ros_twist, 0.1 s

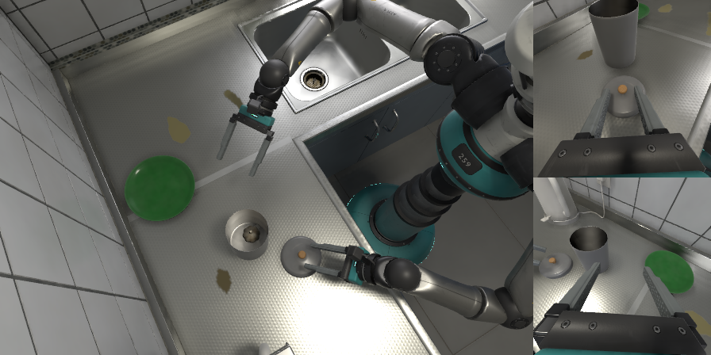R 499 -276 979, 70 44 -57, 54 -84 1, 80. L 433 0 868, 53 -60 -60, -74 -67 1, 44. Camera 612 78 1831, -17 -31 -93, -88 48 0

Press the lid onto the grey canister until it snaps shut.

right_twist: {linear: {x: 0.000, y: 0.000, z: 0.000}, angular: {x: 0.00, y: 0.00, z: 0.00}}
right_gripper: {position: 0.080}
left_twist: {linear: {x: 0.037, y: -0.033, z: -0.063}, angular: {x: 0.00, y: 0.00, z: 0.00}}
left_gripper: {position: 0.044}
